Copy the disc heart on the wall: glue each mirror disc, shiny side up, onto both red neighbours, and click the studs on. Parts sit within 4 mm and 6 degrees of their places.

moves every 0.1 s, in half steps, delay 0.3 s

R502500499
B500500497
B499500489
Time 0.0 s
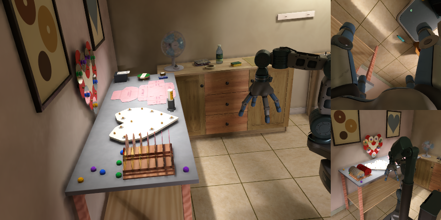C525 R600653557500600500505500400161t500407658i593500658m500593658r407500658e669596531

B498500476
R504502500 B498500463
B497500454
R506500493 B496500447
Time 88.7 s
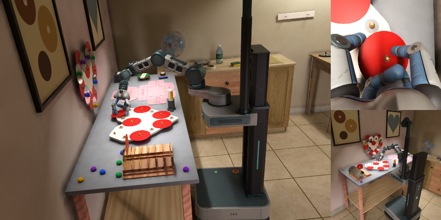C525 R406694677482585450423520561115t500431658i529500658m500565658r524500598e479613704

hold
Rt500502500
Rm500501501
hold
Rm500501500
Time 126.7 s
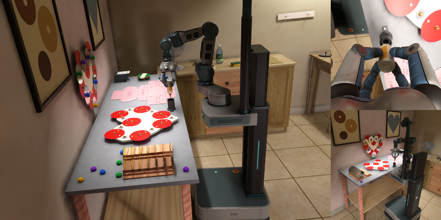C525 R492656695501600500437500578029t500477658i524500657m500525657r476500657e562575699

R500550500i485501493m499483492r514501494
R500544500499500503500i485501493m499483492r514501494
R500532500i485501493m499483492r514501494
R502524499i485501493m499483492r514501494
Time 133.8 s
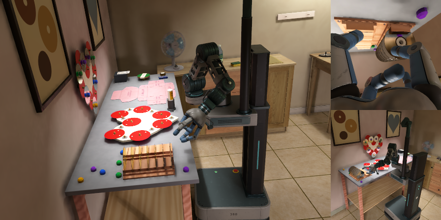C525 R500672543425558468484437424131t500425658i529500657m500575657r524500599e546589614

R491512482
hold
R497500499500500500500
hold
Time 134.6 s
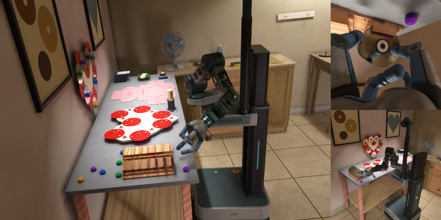C525 R499676529421550464503444417131t500425658i529500657m500575657r524500599e550599598

R482514495
R473520495
R471524494
R471524494
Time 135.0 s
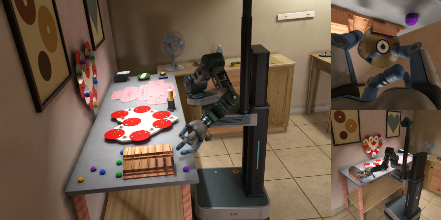C525 R498677529421550464503444417131t500425658i529500657m500575657r524500599e550599598

R474520497
R478516500
R480514501
R487510500
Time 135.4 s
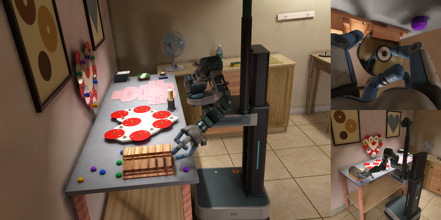C525 R492682527421550464503444417131t500425658i529500657m500575657r524500599e547602595

hold
R500500500
hold
hold
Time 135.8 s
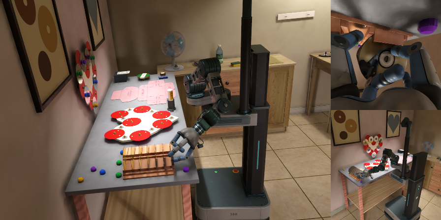C525 R488685527421550464503444417131t500425658i529500657m500575657r524500599e545604594

Rt500507500m500493501
hold
Rt500507500m500493501
Rm500495500
Rm500496500
Rt500502500m500495500
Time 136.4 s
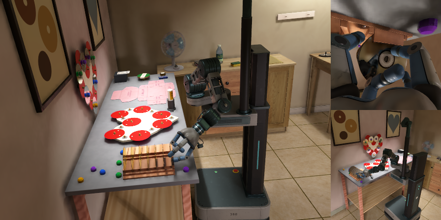C525 R488685527421550464503444417121t500431658i529500657m500570658r524500599e545604594

Rt500504500m500494500
Rm500493500
Rt500505500
Rt500506500m500493500r500500499
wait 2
R500482500
R501462502
R505450506504498500500
R512446512511496499500
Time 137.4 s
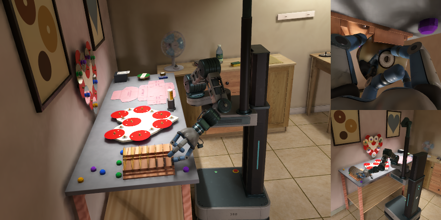C525 R488685527421550464503444417114t500434657i529500657m500567658r524500598e545604594

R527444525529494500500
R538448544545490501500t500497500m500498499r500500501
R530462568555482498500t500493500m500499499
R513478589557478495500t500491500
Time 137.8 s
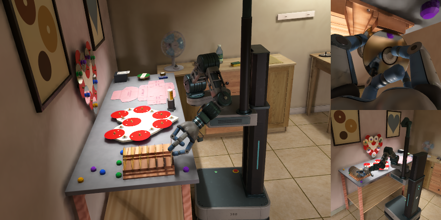C525 R489675528422551465504447415109t500436657i529500657m500564658r524500598e544598599

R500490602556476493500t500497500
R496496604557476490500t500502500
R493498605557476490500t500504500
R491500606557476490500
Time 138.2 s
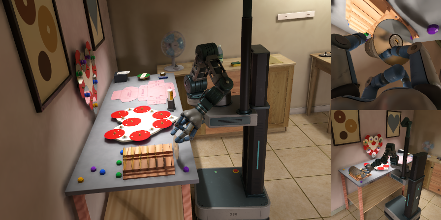C525 R496667542426563476515481403112t500431658i529500658m500562657r524500598e544587609

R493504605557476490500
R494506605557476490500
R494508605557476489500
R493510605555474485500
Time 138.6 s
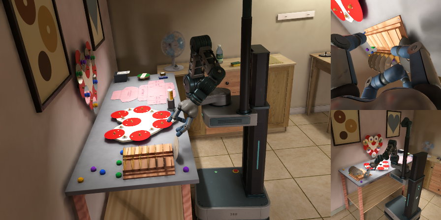C525 R495667564434574491534519408110t500433657i529500658m500562657r524500598e538580624

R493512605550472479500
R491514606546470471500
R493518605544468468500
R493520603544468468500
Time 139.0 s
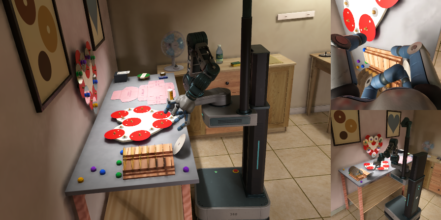C525 R494669587440579510553548430109t500433657i529500658m500562657r524500598e534577633

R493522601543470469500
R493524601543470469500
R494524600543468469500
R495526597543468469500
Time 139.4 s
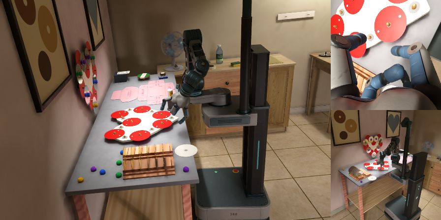C525 R493672607452585522574553458109t500433657i529500658m500562657r524500598e530575647

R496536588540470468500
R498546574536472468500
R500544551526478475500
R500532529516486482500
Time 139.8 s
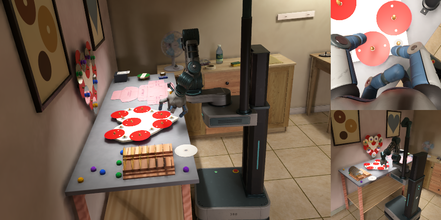C525 R492677629465585539591541493109t500433657i529500658m500562657r524500598e528575652

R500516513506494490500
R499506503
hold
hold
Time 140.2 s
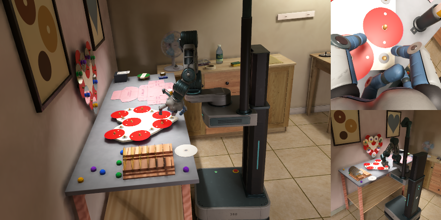C525 R492686643474580554596518519109t500433658i529500658m500562657r524500598e526577645

Rt500493500m500507500
hold
Rt500494500m500506500
Rt500497500m500505500
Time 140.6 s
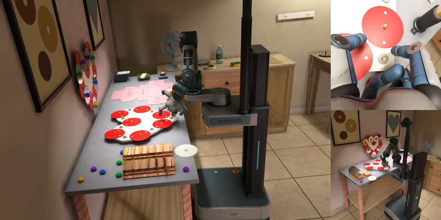C525 R492687644475581554597517520110t500433658i529500658m500562657r524500598e525577644

Rm500504500
hold
Rm500503500
Rm500503500
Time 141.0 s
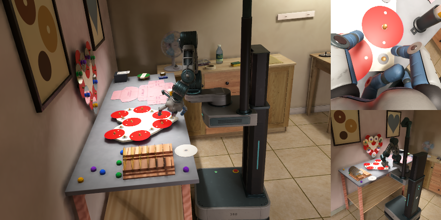C525 R492687644475581554597517520125t500426658i529500658m500569657r524500598e525577644

hold
Rm500502500
Rm500502500
hold
R500496500
R500478500
R500460496498502501500
R498458487492514506500e505496539
R497462479486530513500e502502537
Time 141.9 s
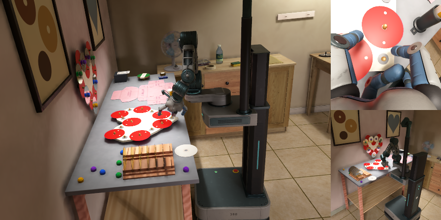C525 R492687644475581554597517520130t500425658i529500658m500574657r524500598e525577645

R497472475480544518500e500502529
R500482471475550521500
R500486467474552524500
R498488468474552524500
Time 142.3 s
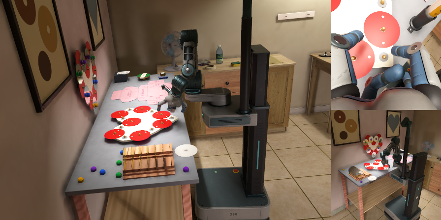C525 R492679641477583551597522508130t500425658i529500658m500574657r524500598e527576652

R498490468473552522500
R499488465473552522500
R500488467473554522500
R500488467473554522500
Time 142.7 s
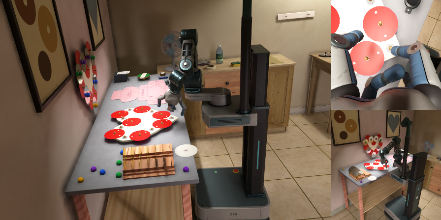C525 R492676635480587544590535472130t500425658i529500658m500574657r524500598e527576656

R500490467471552523500
R500490467472552524500
R500490467473552522500
R499490465473552522500
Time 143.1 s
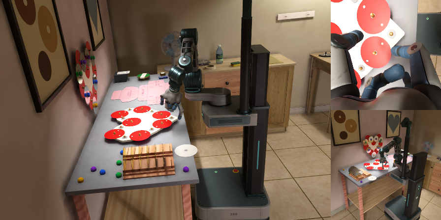C525 R491673628481592534564538434130t500425658i529500658m500574657r524500598e527575660

R500490467473552522500
R502490466473552522500
R502492466473552522500
R501492464474552524500
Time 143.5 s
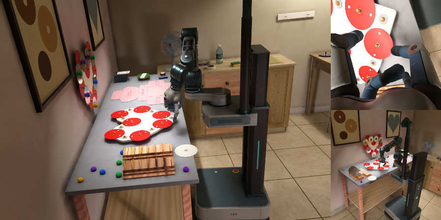C525 R491671620476594523527530409130t500425658i529500658m500574657r524500598e528575662

R499492465474552524500
R499494465473552522500
R500494467470554512500
R499494465467554505500
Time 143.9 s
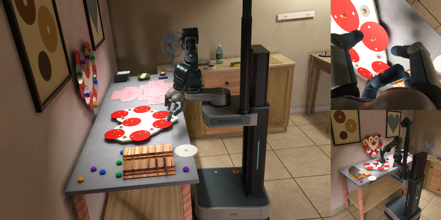C525 R491669613467593516486512402130t500425658i529500658m500574657r524500598e529575660

R497492466466552498500
R500494467465552497500
R500494467464552495500
R497494466464552495500
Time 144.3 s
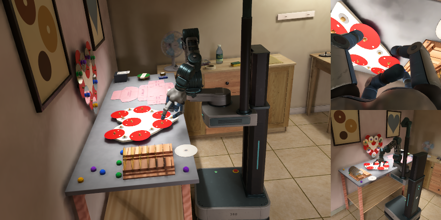C525 R491668604461592510444485418130t500425658i529500658m500574657r524500598e529575657

R497494466464552495500
R499496465463552496500
R500496467463552496500
R500496467464552495500
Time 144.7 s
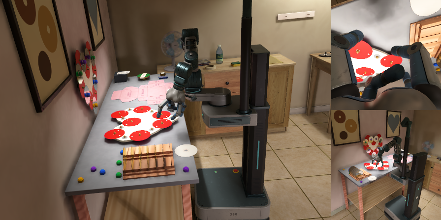C525 R490666596466594500418470451130t500425658i529500658m500574657r524500598e528575658

R499498465465552497500
R499498465465552497500
R501498464464552495500
R502496466464552495500
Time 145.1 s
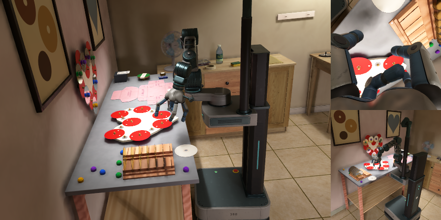C525 R490666589467594488406466495130t500425658i529500658m500574657r524500598e528575659

R501498464464552495500
R501498464463552497500
R499498465463552497500e510510484
R500498467465550497500
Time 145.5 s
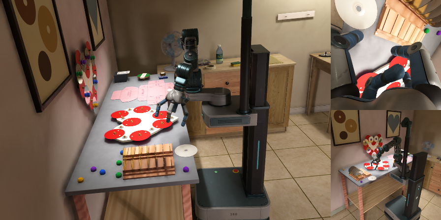C525 R490665582463591479410472534130t500425658i529500658m500574657r524500598e528576657

R501498473470544497500
R501498475477534498500
R500500487486520498500
hold
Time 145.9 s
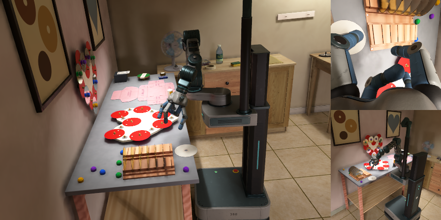C525 R490665573455585471434490575130t500425658i529500658m500574657r524500598e530577653

hold
hold
R500500500t500509501i503500500m500493501
Rt500512501i504500501
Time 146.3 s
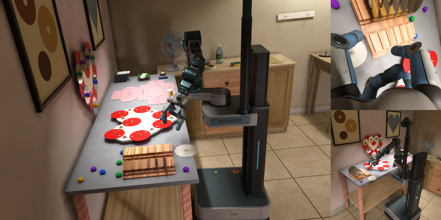C525 R490664570451582469448501585130t500425658i529500658m500574657r524500598e531578650

Rt500512501i505500501m500493501
Rt500511500i505500500m500493500
Rt500510500i504500500m500493500
Rt500509500i504500500m500493500
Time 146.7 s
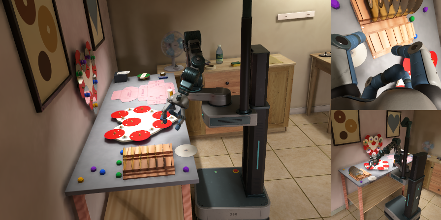C525 R490664570451582469447500585119t500433658i531500658m500570658r524500598e531578651

Rt500507500i505500500m500494500
Rt500507500i505500500m500494500
Rt500507501i505500501m500495501
Rt500506501i506500501m500496501
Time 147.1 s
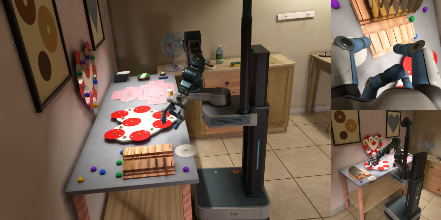C525 R490664570451582469447500585100t500444659i535500658m500563658r524500598e531578651

Rt500507500i505500500m500496500
Rt500508499i504500500m500495500
R504500498501498502500t500510499i506500500m500493500
R518504496506494508500t500510499i506500500
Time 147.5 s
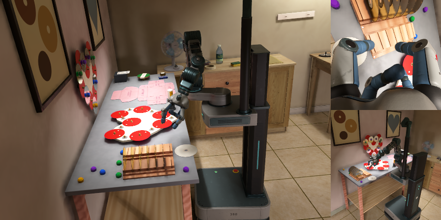C525 R490664570451582469447500585083t500454659i542500659m500556659r524500598e531578651

R536510492512490516500t500509499i506500500m500494500
R562516486522484527500t500508499i506500499m500494500
R584522482530476539500i506500499m500494500
R596524479532472544500i506500500m500494500
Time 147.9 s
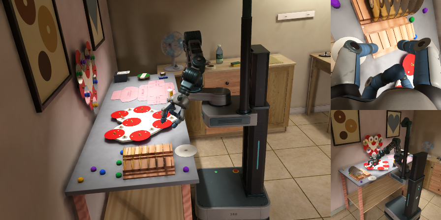C525 R490664570451581469446499584069t500464659i547500659m500551659r524500598e531578649

R596526479535472545500i507500500m500494500
R587532483535474545500i507500499m500494500
R578542483535472545500m500494500
R565550487535474545500m500494500e609560413
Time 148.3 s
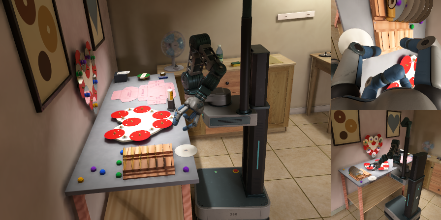C525 R504668567438574475438473573053t500473657i554500658m500544659r524500598e541582635

R552558489537476545500m500494499
R537566489540482543500m500494499
R525574492544488541500m500494499
R512582497544490541500m500494499
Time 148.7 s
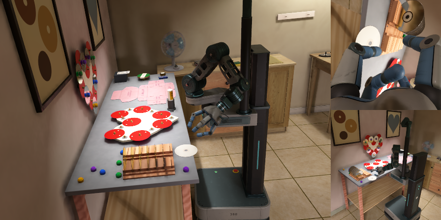C525 R523676563419553477442432545044t500473657i561500657m500537659r524500598e563593615

R503584496542490538500m500495499
R496568500533492528500
R494548501522496518500m500498500
R496526502511498508500
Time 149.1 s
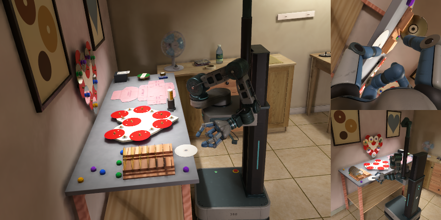C525 R529691561407532481465408514038t500473657i562500657m500530658r524500598e585614600

hold
R500500500
hold
hold
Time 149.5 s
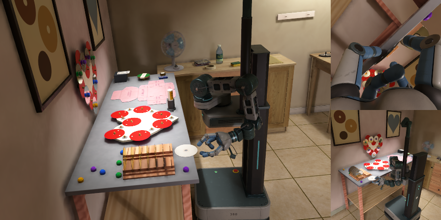C525 R528702561404520482480402496034t500473657i562500657m500527657r524500598e593631593

R493500499
R485500501
R480500501
R480498501
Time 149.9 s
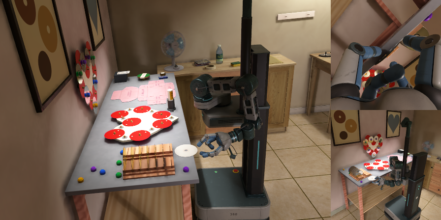C525 R528702561404521482479402496034t500473657i562500657m500526658r524500598e593630593

R479498499
R479500499
R482500500
R485500501
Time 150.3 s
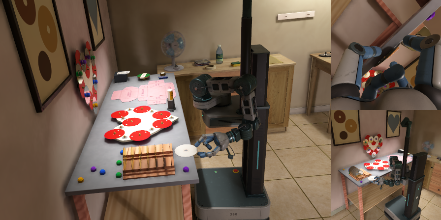C525 R524702561404521482479402496034t500473657i562500657m500526658r524500598e591630592

R491500500
hold
hold
Rt500505501m500496500
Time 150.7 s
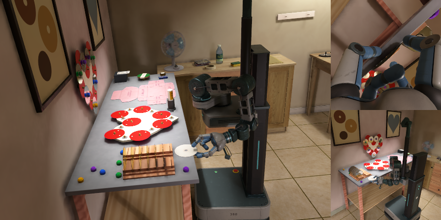C525 R520702560404521482479402496034t500473657i562500657m500526658r524500598e588630591

hold
Rt500505501
Rt500505501m500496500
Rt500506500
Rt500507499m500496500
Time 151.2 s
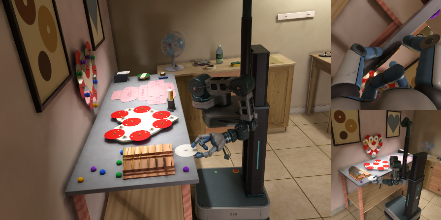C525 R520702560404521482479402496030t500476658i562500657m500525658r524500598e588630591

Rt500509498m500496500
Rt500509497
Rt500509497m500496500
Rm500495499
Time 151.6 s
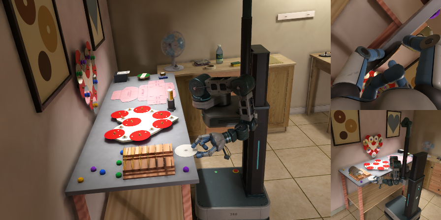C525 R520702560404521482479402496017t500484659i562500657m500520658r524500598e588630591

Rm500495499
Rm500494498
Rm500494498
Rt500502499m500494497
